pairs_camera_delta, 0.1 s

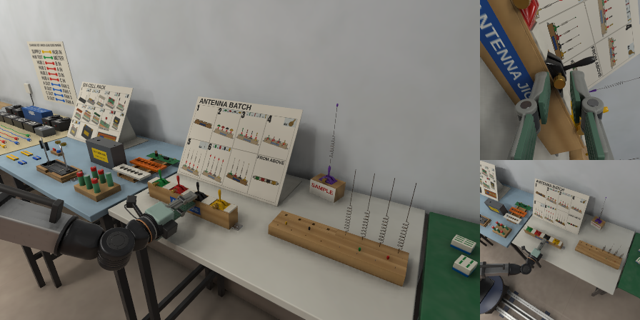R -139 113 773, 56 -35 75, 24 -80 -55, 20. Base. Camera 476, -2 -91 -41

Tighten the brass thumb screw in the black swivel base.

position x=+0 y=+0 z=+0 rotation rx=-19.3 ry=+11.8 rz=-26.6 grip=-12 | base forward=+0 left=+0 turn_left=+0.0
